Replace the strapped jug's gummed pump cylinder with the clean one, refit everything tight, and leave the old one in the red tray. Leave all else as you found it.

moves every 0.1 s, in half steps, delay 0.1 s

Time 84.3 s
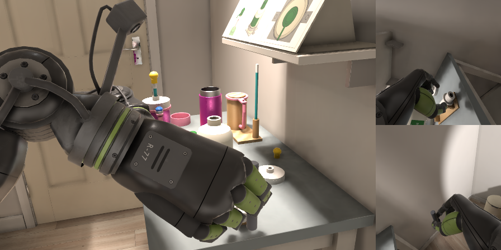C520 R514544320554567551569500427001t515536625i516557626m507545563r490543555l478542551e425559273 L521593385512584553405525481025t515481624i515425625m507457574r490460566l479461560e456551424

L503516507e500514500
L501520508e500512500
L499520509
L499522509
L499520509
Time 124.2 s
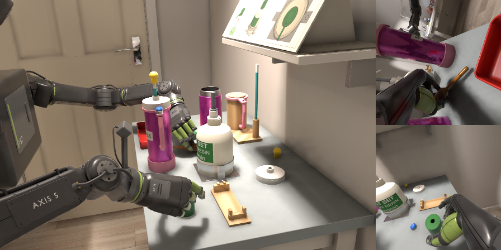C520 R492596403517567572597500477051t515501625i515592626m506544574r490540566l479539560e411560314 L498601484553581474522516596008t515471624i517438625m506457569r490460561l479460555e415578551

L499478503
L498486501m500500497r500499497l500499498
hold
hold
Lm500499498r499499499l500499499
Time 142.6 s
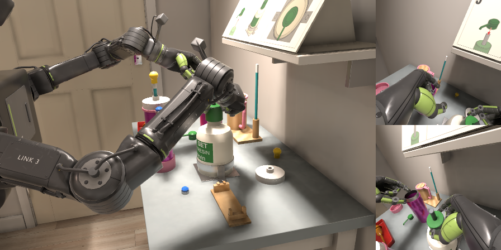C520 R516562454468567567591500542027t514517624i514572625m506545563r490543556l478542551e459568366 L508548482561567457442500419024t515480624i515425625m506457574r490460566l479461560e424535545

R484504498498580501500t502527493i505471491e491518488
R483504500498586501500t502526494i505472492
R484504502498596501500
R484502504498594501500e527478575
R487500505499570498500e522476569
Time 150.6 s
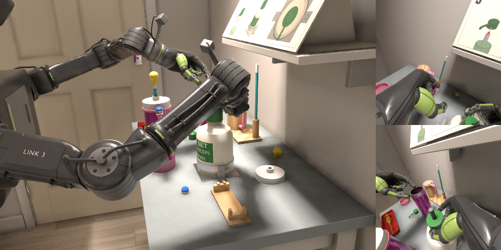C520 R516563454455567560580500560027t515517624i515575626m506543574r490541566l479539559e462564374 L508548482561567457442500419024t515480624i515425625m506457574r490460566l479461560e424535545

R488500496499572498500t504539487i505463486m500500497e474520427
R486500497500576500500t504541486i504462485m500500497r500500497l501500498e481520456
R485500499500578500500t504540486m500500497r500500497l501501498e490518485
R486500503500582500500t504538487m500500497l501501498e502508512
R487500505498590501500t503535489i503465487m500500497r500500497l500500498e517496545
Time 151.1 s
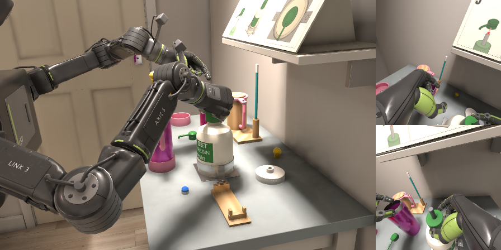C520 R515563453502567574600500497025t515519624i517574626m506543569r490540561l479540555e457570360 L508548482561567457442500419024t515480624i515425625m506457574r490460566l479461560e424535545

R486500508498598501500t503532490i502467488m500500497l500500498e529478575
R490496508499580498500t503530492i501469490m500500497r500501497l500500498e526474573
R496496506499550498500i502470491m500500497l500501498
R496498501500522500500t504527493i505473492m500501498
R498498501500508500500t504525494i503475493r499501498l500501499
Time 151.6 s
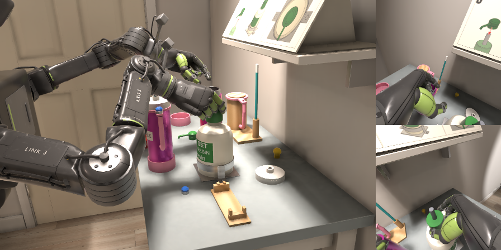C520 R514563454547566558578500437025t514518624i516574626m506543564r491541557l479540552e461566374 L508548482561567457442500419024t515480624i515425625m506457574r490460566l479461560e424535545

Ri502476493m500501499l500501499
Ri502474493m500501499r499501499
Rt503521496i503479495
R500498500499498503500t501508499i501492499
R500498500499496503500t500499500i501501500m500499501
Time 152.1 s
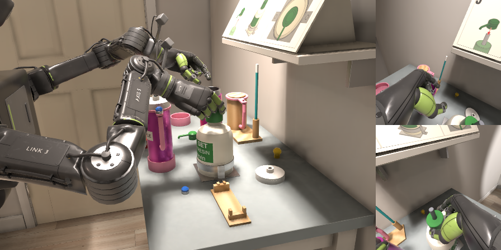C520 R514563454548566558577500436027t515518624i515574625m506545563r490542556l478542551e462566375 L508548482561567457442500419024t515480624i515425625m506457574r490460566l479461560e424535545

R502498499500486500500t500497500i500503500
R504498499500474500500t500496500i500505500
R507502497499444503500t500494500i500507500m500499504r500500502l501498503
R509502495501412502500t500496500i500505500m500500506r500498506l501497503e473512418
R510498492502406499500t500499500i500502500m500499507r500500505l500499504e475504430
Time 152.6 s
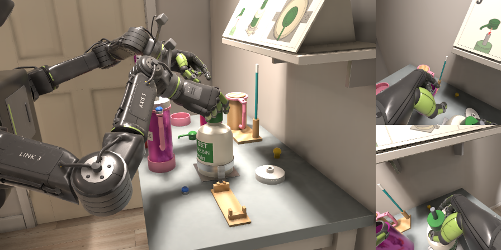C520 R515564455527568568593501463035t515512624i515581626m506543566r490542557l479540552e460567368 L508548482561567457442500419024t515480624i515425625m506457574r490460566l479461560e424535545

R510492494504414499500m500500506r500499503l500499503
R509494501502420499500m500500505r500500502
R510494503502424499500r500500502l500500502
R508496505504426499500t500501500r500500502l501500502
R507496506504430499500r500500502
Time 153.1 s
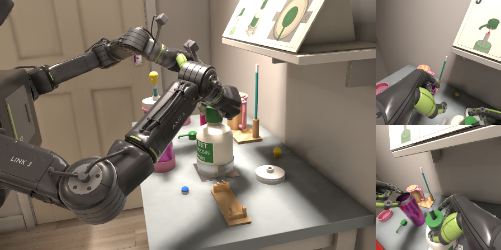C520 R516563454467567566590501544036t515512624i515581626m506543574r490541563l478539557e459567366 L508548482561567457442500419024t515480624i515425625m506457574r490460566l479461560e424535545

R502496506502444499500r500500502l501500502
R500496504502462499500r500500502
R498496501499480498500
Rr500499501l500500501
hold
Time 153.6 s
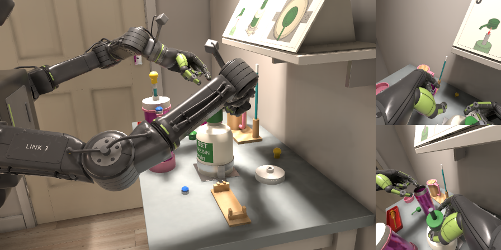C520 R516563454448567554572500569035t515512624i515581626m506543574r490541566l479539559e463562378 L508548482561567457442500419024t515480624i515425625m506457574r490460566l479461560e424535545

hold
R497500499500502500500t500504500i500495500
R497500499500506500500t500501500i500498500
R497498499500516500500t501511499i501489499m500500499r500500499l500500499
R495498498500526500500t500504500i500495500m500500501r500501500l501500500
R492498495500546500500t500499500i500495500m500500501r500501500
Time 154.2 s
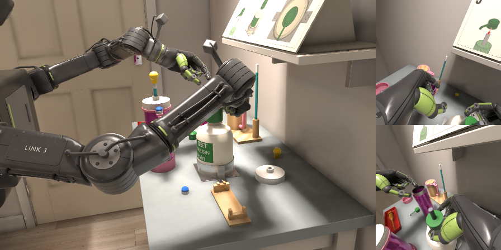C520 R516563454453567557577500563028t515516624i515575625m506543574r490540566l479539559e462564373 L508548482561567457442500419024t515480624i515425625m506457574r490460566l479461560e424535545

R490500495498564501500t501511498i501489498m500500499r500500499
R486500497500572500500t503527494i503475493m500500497r500500497l500500498e476522438
R485500499500576500500t504540487i505463486e484516463
R485498501500580500500m500500497r500500497l501500497e494510490
R485498506500584500500t505540487i505462485m500500497r500500497l501501497
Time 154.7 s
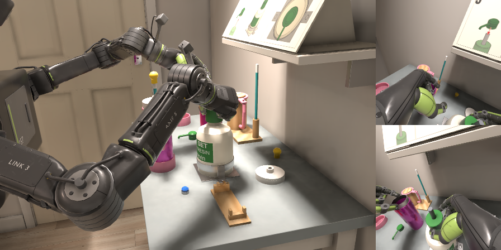C520 R515564453490567573599500514026t515518624i516574625m506543572r490541564l479539558e457569360 L508548482561567457442500419024t515480624i515425625m506457574r490460566l479461560e424535545

R487498510500594500500m500500497
R488496509500594500500m500500497r500500497l500500498e530478583
R490496508499570498500t505537488i506465487m500500497l500500498e524474574
R494496507499540498500t505533490i505469490m500500497r500501497l500500498e514480548
R500496504500518500500t505529492i505473492m500500497l500501498e507492529
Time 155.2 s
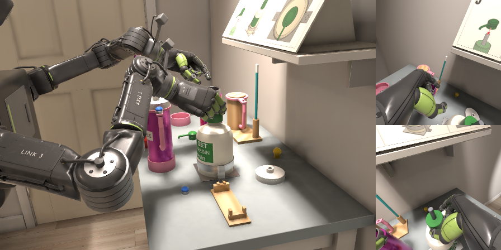C520 R514563454543566561582500442025t514518624i514573625m506543567r490540560l479539554e461566372 L508548482561567457442500419024t515480624i515425625m506457574r490460566l479461560e424535545

R501496502t504527493i504475493m500500497r500501498l500501498
Rt505525494i504477494m500501498r500501498
Rm500501498l500501499
R498498501500500500500i504478494m500501499r499501499l500501499
Rm500501499r499501499
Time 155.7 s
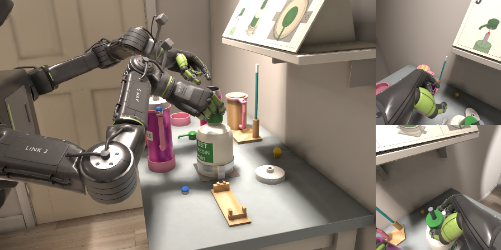C520 R514563454548566558577500436026t514517624i514573625m506544563r490542556l478541551e462565375 L508548482561567457442500419024t515480624i515425625m506457574r490460566l479461560e424535545

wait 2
R501496502498498501500t503518497i502482496
R503496503499494503500t501506499i501494499
R503496503499486503500t500499500i500501500
R504498500498472501500t500497500i500503500
R508500499498438501500t501495500i501505500
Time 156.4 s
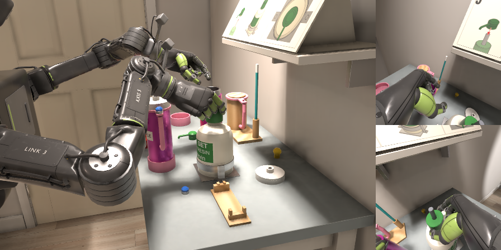C520 R514563454545566560580500440029t514516624i515575625m506545562r490543556l478542551e461566373 L508548482561567457442500419024t515480624i515425625m506457574r490460566l479461560e424535545

R512500498499410503500t501495500i500507500m500499505r500499504l500499504
R510498494501406502500t501497500m500498507l500499503e477500436
R510494494503414501500t501500500i500502500m500499508r500498507l501498506
R510492498504420499500t500501500m500500506l500499503
R510494503504424499500m500500505r500500504l500500503
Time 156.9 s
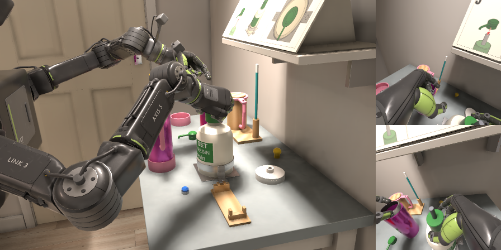C520 R515564454495568573600501505037t515511624i515582625m506543569r490541560l478540555e457567359 L508548482561567457442500419024t515480624i515425625m506457574r490460566l479461560e424535545

R508494505502428499500r500500502l500500502
R507494506502432499500r500500502
R502496506502446499500
R500498504502462499500r500500501l501500501
R498498501499480498500r500500501
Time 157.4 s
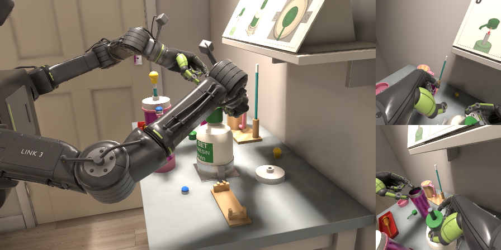C520 R516563454453567558578500563036t515512624i515582625m506543574r490540565l478539558e462563373 L508548482561567457442500419024t515480624i515425625m506457574r490460566l479461560e424535545

R497496499499494498500
hold
hold
R498498501500502500500t500506500i500494500
R498498501500506500500t500503500i500496500
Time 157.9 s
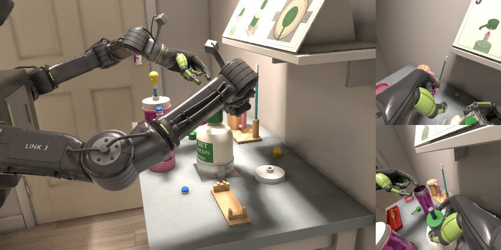C520 R516563454448567554572500569036t515512624i515582625m506543574r490540566l479540559e463561377 L508548482561567457442500419024t515480624i515425625m506457574r490460566l479461560e424535545

R497498497500516500500t501516498i501484498m500500498r500500498l500500499
R494500496500526500500t500499500i500495500m500500501r501500500l500499500
R492500497498546501500t501500500i500499500m500500501r500500501
R492500495498564501500t501515498i501485497m500500499r500500499l501500500
R485500495500572500500t503532492i504471491m500500497r500500497l501501498e475522437
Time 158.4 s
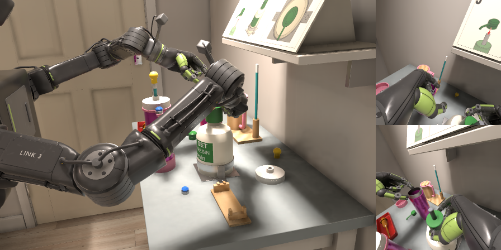C520 R516563454461567563585501553029t515515624i515575625m506543574r490540566l478539559e460565368 L508548482561567457442500419024t515480624i515425625m506457574r490460566l479461560e424535545

R484500498500576500500t504541487i505464486e483516462
R485500501500578500500t504538487m500500497r500500497l501500497e494510490
R487498505500580500500t504539487i504462485m500500497r500500497l500500498e506500517
R487498510498590501500m500500497l500500498
R487498511500594500500m500500497r500500497l500500498e531478585
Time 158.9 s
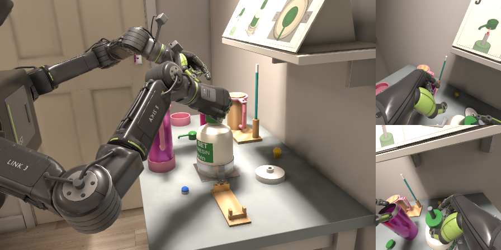C520 R515564453511567573599500485025t515519624i517574625m506543570r490540562l479539556e457568360 L508548482561567457442500419024t515480624i515425625m506457574r490460566l479461560e424535545

R491496510499572498500t504537487i504464486m500500497l500501498e525476576
R496496506499544498500t504535489i504466488m500500497r500501497l500501498e516480552
R500496504499520498500t505533490i504468489m500500497l500501498
Rt505532491i504469490r499501498l500501498
R501496504498502501500t505531492i503470491m500501498r499501498
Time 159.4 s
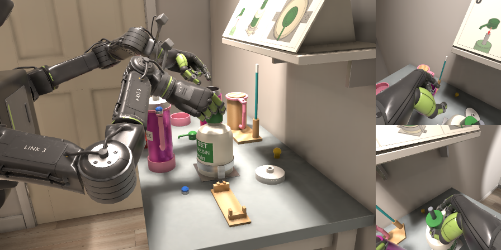C520 R514563454547566558577500437025t514518624i516574625m506543565r490541558l479541553e462564374 L508548482561567457442500419024t515480624i515425625m506457574r490460566l479461560e424535545

Rt504530492i503471491l500501499
Rm500501499r500501499
R498498501500500500500
Rt505529492i504472491r500501499
hold
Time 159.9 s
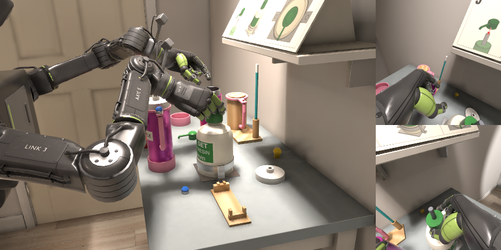C520 R514563454548566558577500436026t514518624i515574625m506545563r490542556l478542551e462564374 L508548482561567457442500419024t515480624i515425625m506457574r490460566l479461560e424535545

hold
R498498501500500500500
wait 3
R501496502498498501500t503526494i503474493
R503496503498494501500t501512498i501488498
R504496500500486500500t500499500i500501500
R504498500500472500500t501498500i501503500
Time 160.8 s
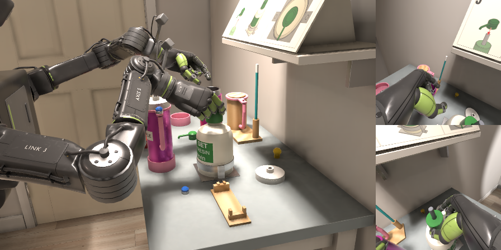C520 R514563454546567559579500439027t514517624i514574625m506545563r490543556l478542551e461565372 L508548482561567457442500419024t515480624i515425625m506457574r490460566l479461560e424535545

R508502499498440501500t501496500i501505500
R511502496499410503500t501494500i501507500m500499504r500498502l500499501
R510498492503408501500t500496500i500505500m500500506r500498506l501498505e476502432
R509494495504416499500i500502500m500500506r500499505l500499503
R510494498504422499500t500501500m500500506r500500503l501499505
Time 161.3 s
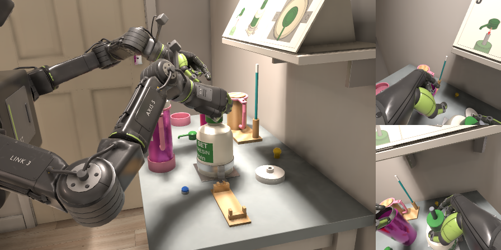C520 R515564454507568573599501490036t515511624i515582625m506544566r490541558l478541553e457566359 L508548482561567457442500419024t515480624i515425625m506457574r490460566l479461560e424535545

R511494502502426499500m500499505r500500505l500499504
R510496503502428499500
R507496506502430499500m500500502l500499502
R502496506502442499500r500500502l501500501
R498496505502460499500
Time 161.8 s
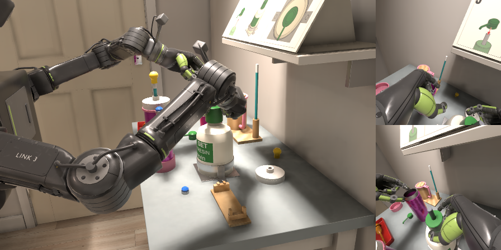C520 R516564454459567562584501554035t515512624i515582625m506543573r490541565l478539559e461564369 L508548482561567457442500419024t515480624i515425625m506457574r490460566l479461560e424535545

R498498501501480497500
hold
hold
R497498499
Rt500505500i500495500
